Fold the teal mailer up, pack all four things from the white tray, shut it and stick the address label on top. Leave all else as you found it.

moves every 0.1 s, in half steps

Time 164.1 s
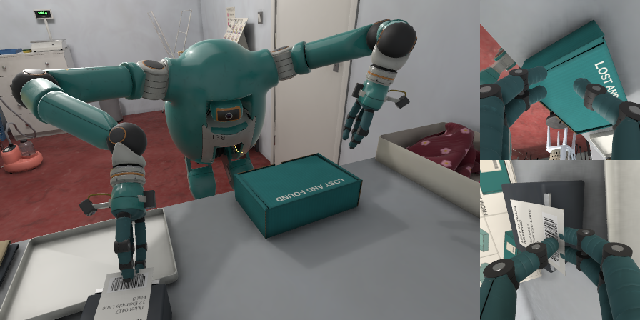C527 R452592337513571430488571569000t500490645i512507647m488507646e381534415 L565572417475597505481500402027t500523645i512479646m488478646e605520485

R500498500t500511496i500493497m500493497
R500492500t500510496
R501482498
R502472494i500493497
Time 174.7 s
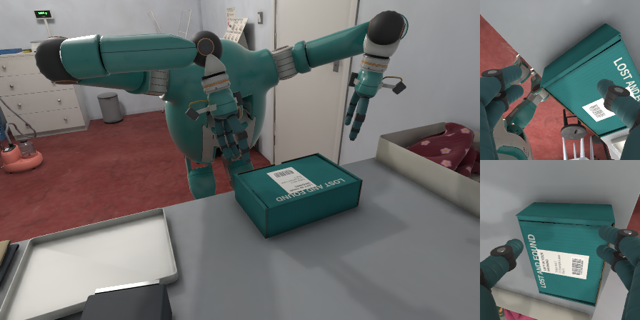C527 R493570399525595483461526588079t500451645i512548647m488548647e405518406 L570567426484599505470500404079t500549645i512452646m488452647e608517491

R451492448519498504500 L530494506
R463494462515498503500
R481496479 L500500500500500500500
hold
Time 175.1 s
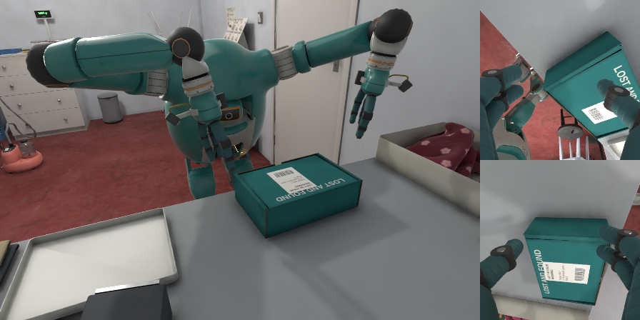C527 R487569392524597492460518590079t500451645i512548647m488548647e399519408 L572566426483598504472500404079t500549645i512452646m488452647e609517494

hold
hold
hold
hold
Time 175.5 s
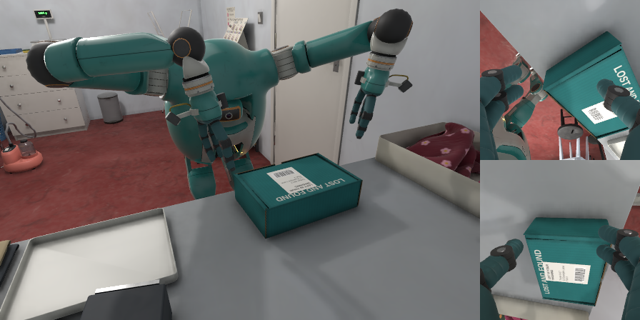C527 R487569392523597491460518590079t500451645i512548647m488548647e399519408 L572567426483598504472500404079t500549645i512452646m488452647e609517493

hold
hold
hold
hold
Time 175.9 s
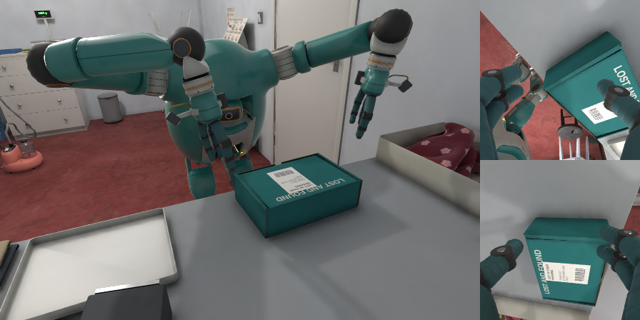C527 R487569392523597491460518590079t500451645i512548647m488548647e399519408 L572567426483598504472500404079t500549645i512452646m488452647e609517493

hold
hold
hold
hold
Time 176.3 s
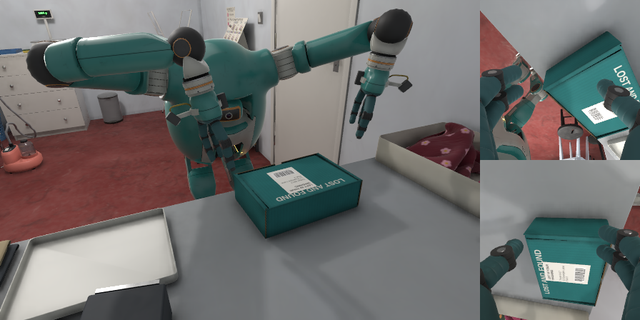C527 R487569392523597491460518590079t500451645i512548647m488548647e399519408 L572567426483598504472500404079t500549645i512452646m488452647e609517493

done
